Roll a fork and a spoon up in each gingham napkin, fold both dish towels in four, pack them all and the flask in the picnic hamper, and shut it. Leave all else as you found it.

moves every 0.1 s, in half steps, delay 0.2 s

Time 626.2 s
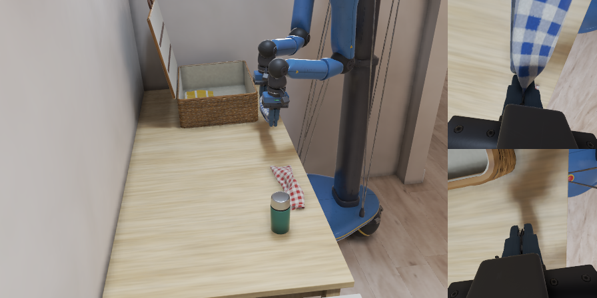C531 R530694672490599499599510509007e579647739 L534694613491600499599510509007e609648653

R493486504 L493486504500500503500
hold
hold
hold
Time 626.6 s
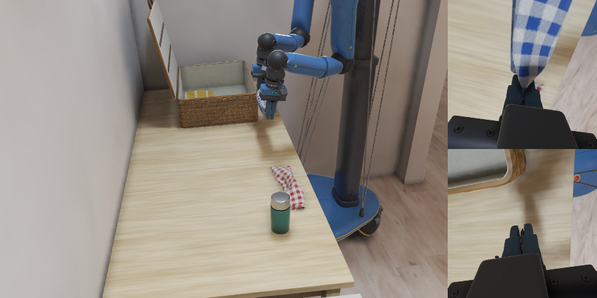C531 R527688674486599498599514509007e579647740 L532688615487599499599513509007e608649652

hold
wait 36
R492488512500500503500 L492488512500500503500
R483474526501500507500 L485476528500500508500
R477468540501500510500 L478468542500500511500
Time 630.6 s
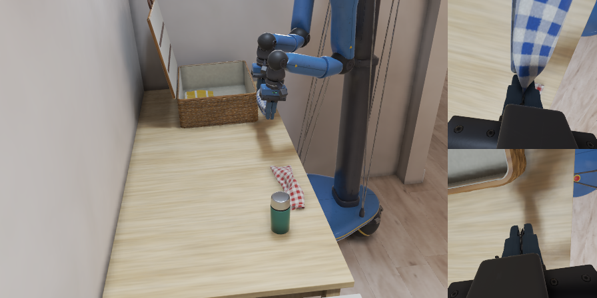C531 R527688674486599498599514509007e579647740 L532688615486599499599514509007e608649652

R472466553500500511500 L474466551500500511500
R471474560498500510500 L471474560498500510500
R471484562498500507500 L471484562500500508500
R471490562500502506500 L471490562
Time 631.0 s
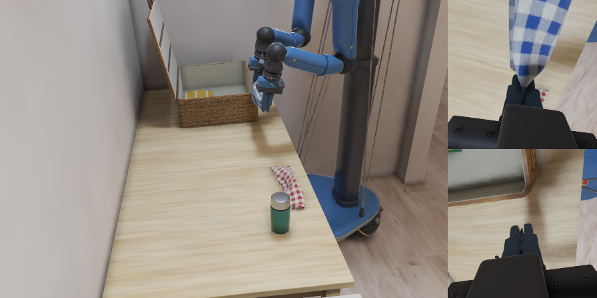C531 R522682682479598498597521509007e581648744 L527682623480598498597521509007e610648652

R469494564 L469492564501500504500
R470496565501500504500 L469494567
R472494567 L472496570500500503500
R473496571501500504500 L473496568501500504500
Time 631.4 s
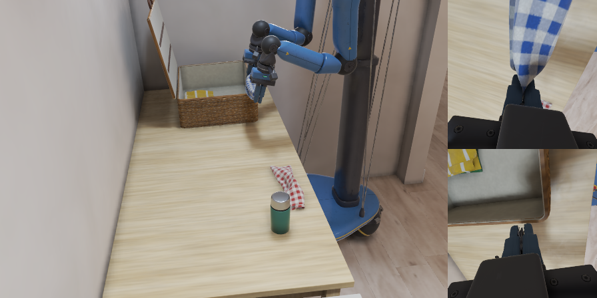C531 R516679697476597498597524508007e585649750 L520679637475597497596525509007e610648649

R473496571 L474496570
R474498570500500503500 L474498570
R476498568 L474500570500502503500
R476500568 L475500567
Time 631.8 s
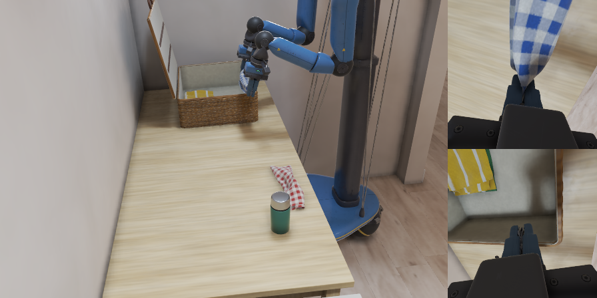C531 R509679712473596498596527508007e588649754 L514679653473596497596527509007e605649647

R476500568 L476500568
R476500568 L476498568
R479498568 L476498568
R479498568 L479500568
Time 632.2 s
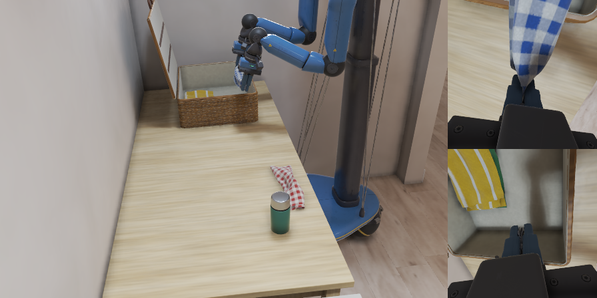C531 R504679727473596497596527508007e591649755 L509679668472596497596528508007e597649648

R479500568 L480500570
R480500570 L480500570
R481500571 L482500569501500499500
R484502572501500499500 L483500570
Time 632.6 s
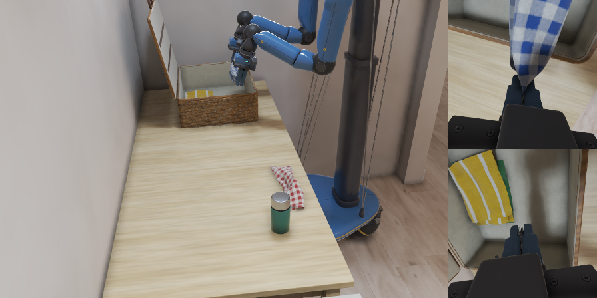C531 R499679745473596497596528508007e589649755 L503679685472596497596528508007e586648654

R486504573502500496500 L484502574501500499500
R484506577502500496500 L485506579502500496500
R484510580502502496500 L484510580502500493500
R486514576502502496500 L486514576
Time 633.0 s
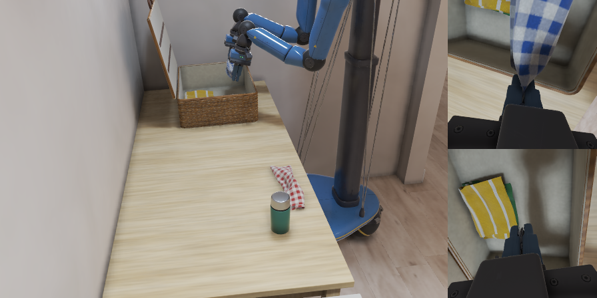C531 R495679759474597497596526509007e586649755 L500680699473596497596527509007e580646660

R489518567502500493500 L487516566502500496500
R492524551502500490500 L492524551502500490500
R496532537503500489500 L497534538502500487500
R499552528503500486500 L499552525503500486500
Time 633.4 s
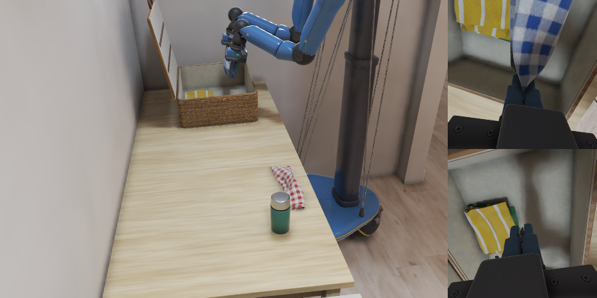C531 R492683775478598498597522508007e579648758 L497683716478597497597523509007e572642669

R499570520502500485500 L499568520504500483500
R502576511502500485500 L501576513502500485500
R504572507502500487500 L503574506502500487500
R506566503500500489500 L504566502503500489500
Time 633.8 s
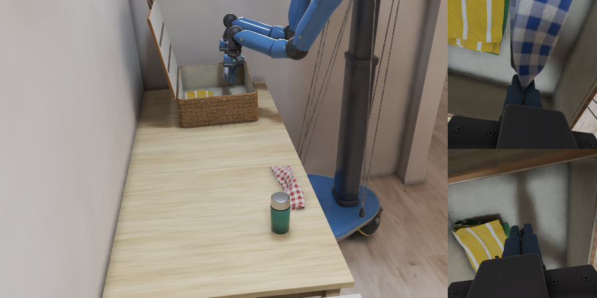C531 R492694782489599499599511509007e574648760 L496694723489599499599511509007e565638674

R506556500500500492500 L506556500503502492500
R506544500500500494500 L507544499500502494500
R506532500502500496500 L506532500500500497500
R503516500 L503518500
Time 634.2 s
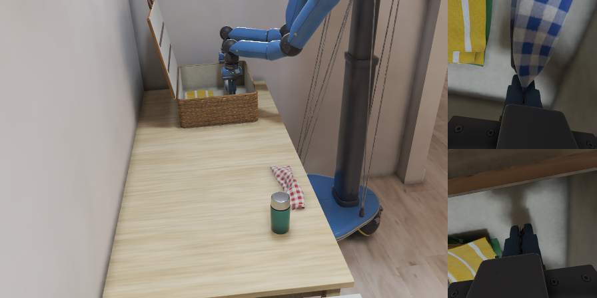C531 R492709783498600500600502509007e570647761 L497710723498600500600502509007e561635677

R501504499 L500504500501500499500
L500498500
hold
hold
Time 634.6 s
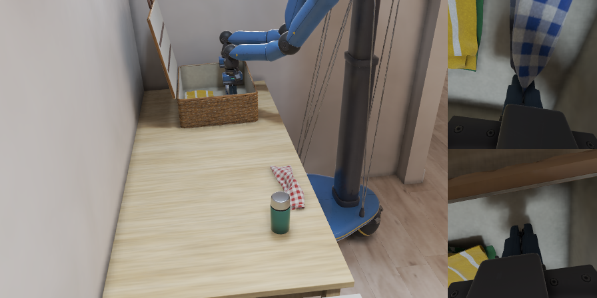C531 R493714783500600500600500509007e569647761 L497714724500600500600500509007e559634678

hold
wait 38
R500508500 L500508500
R500518500 L501516501
R501526499 L504524502
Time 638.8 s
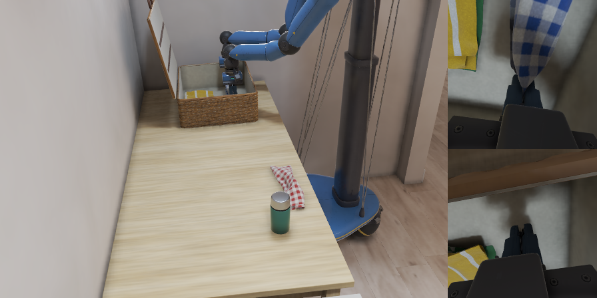C531 R493714783500600500600500509007e569647761 L497715724500600500600500509007e559634677

R504532499 L506530500
R506534500 L508532500
R508532500 L511530500
R514528501 L517528501
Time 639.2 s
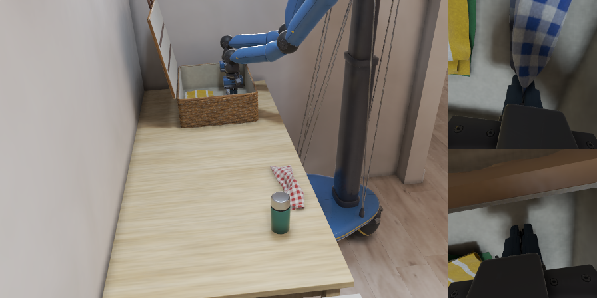C531 R493721783500600500600500509007e569646761 L498721724500600500600500509007e558633679

R523522501 L521524502
R523514501 L521514502
R517506501 L517506501
R508502500 L508502500
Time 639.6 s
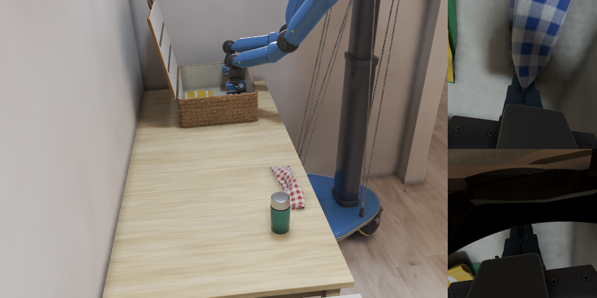C531 R497726783500600500600500509007e570647761 L502727724500600500600500509007e558632680

R503500500 L503500500
hold
hold
hold
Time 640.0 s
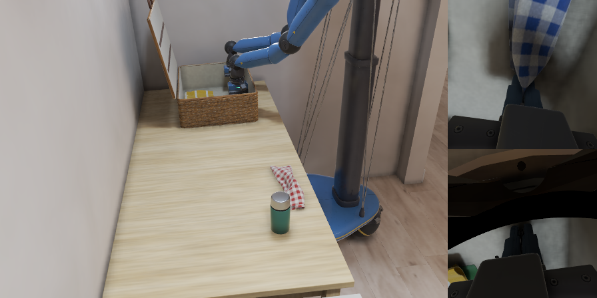C531 R499727783500600500600500509007e572647760 L504727724500600500600500509007e560634679

hold
hold
hold
hold
hold
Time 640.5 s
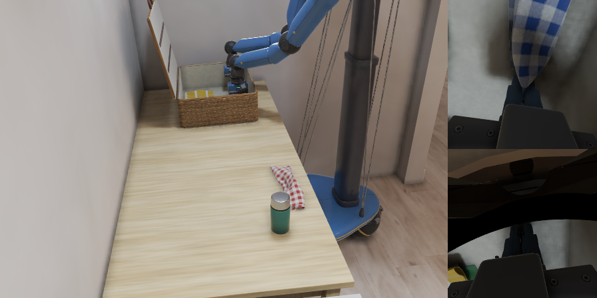C531 R499727783500600500600500509007e572647760 L504727724500600500600500509007e560634679

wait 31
R500500500499500499540 L500500500500500500540
R500500500499500499540 L500500500500500500540
R500498500500500500540 L500498500500500500540
R501498501500500500540 L500498500500500500540
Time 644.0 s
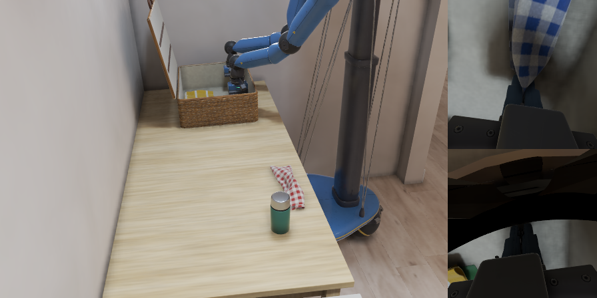C531 R498727783500600500600500509007e572647760 L503727724500600500600500509007e560634679

R503500500500500500540 L501500499500500500540
R501500499500500500540 L501500499500500500540
R500500500500500500526 L500500500500500500530
R500498500
